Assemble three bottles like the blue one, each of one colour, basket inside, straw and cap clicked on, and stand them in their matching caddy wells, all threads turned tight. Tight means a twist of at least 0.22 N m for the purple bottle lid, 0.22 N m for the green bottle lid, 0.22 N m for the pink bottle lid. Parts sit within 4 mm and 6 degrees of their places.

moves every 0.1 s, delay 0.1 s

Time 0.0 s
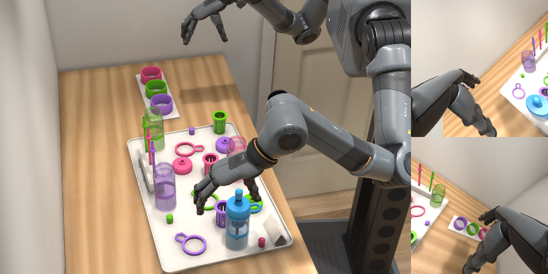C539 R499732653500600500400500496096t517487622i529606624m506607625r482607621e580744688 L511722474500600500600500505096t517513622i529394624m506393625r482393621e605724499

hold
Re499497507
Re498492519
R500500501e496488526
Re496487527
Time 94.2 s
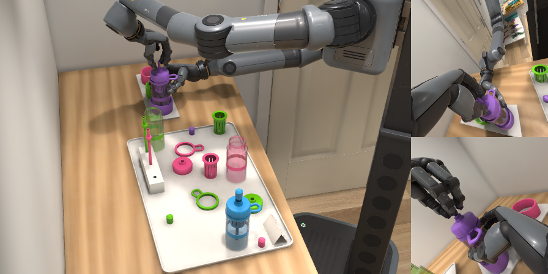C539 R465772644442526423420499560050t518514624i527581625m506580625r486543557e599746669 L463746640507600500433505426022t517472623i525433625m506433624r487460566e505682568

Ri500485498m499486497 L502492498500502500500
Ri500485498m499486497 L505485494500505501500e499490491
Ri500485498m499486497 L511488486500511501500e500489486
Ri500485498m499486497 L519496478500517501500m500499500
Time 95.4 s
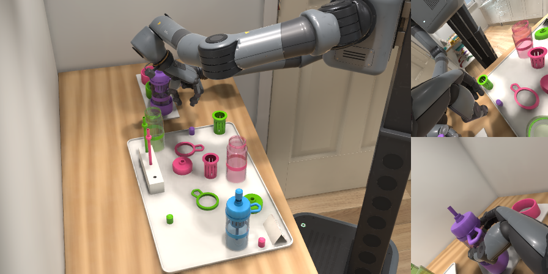C539 R465772644442526423420499560050t518514624i527581625m506580625r486543557e599746669 L485765613500600499400500491023t517473623i525434624m506433625r487460566e508685550

Ri500485498m499486497 L507532491500507500500e501513504
Ri500485498m499486497 L503522496500503500500
Ri500485498m499486497 L501511499
Ri500485498m499486497
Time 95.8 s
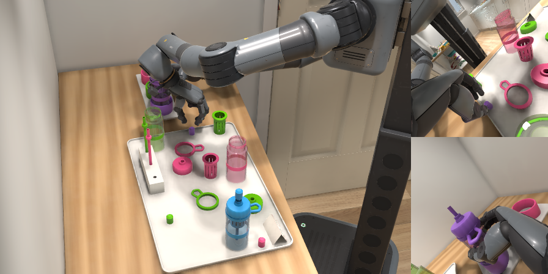C539 R465772644442526423420500560050t518514624i527581625m506580625r486543557e599747668 L487778609500600499400500501023t517473623i525434624m506433625r487460566e509690551

Ri500485498m499486497 L500500500
Ri500485498m499486497
Ri500485498m499486497 L500501500
Ri500485498m499486497 L500508501
Rt501529494i500485498m499486497 L500515501500500501500
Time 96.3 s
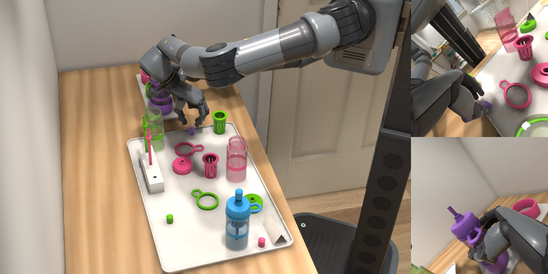C539 R465772644442526423420499560050t518514624i527581625m506580625r486543557e599747669 L487778609500600499400500501023t517473623i525434624m506433625r487460566e509691551

Ri500485498m499486497 L500517501
Ri500485498m499486497 L500515500
Ri500485498m499486497 L500510500
Ri500485498m499486497
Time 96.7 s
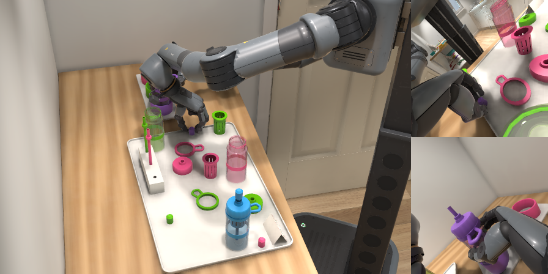C539 R465772644442526423420500560050t517514624i527581625m506580625r486543557e599747668 L487785609499600499400499501023t517473623i525434624m506433625r487460566e509695553

Ri500485498m499486497
Ri500485498m499486497 Lt500498500i500502500m500503500
Ri500485498m499486497 Lt500495500i500504500m500505500
Ri500485498m499486497 Lm500505500
Ri500485498m499486497 Lt500496500i500504500m500505500
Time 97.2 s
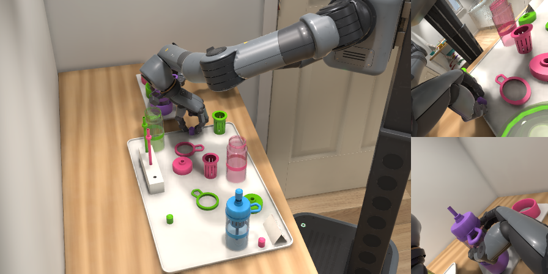C539 R465772644442526423420500560050t517514624i527581625m506580625r486543557e599747668 L487785609499600499400499501017t517470623i525436624m506437625r487460566e510695553

Ri500485498m499486497 Lt500496500i500504500m500505500
Ri500485498m499486497 Lt500498500i500504500m500505500
Ri500485498m499486497 Lt499500500i500501500m500501500
Ri500485498m499486497 Lt500495498i500501499m500502498
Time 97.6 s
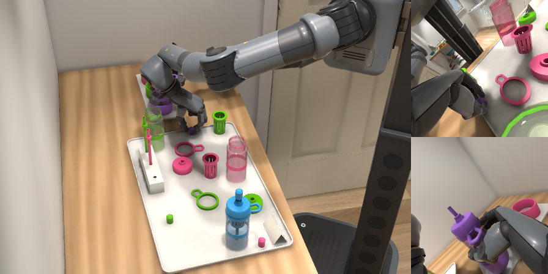C539 R465772644442526423420500560050t517514624i527581625m506580625r486543557e599747668 L487785609499600499400499501012t517468624i525440625m506441625r487460566e510695553

Ri500485498m499486497 Lt501489497i500503499m500504498r500500497
Ri500485498m499486497 Lt502486495i500505498m500506497
Ri500485498m499486497 Lt501487496r500500497
Ri500485498m499486497 Li499506498m500507497r500500497
